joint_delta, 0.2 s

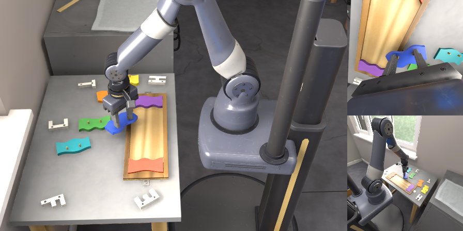R joints -8 32 105 0 43 46, 432 50 926, 0 0 -100, 62 79 0, 46. Torso joints 537. Base. Camera 174 1019 1921, 7 -71 -70, -100 -9 0

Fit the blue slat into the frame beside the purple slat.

R544479539502487685490 B500500500
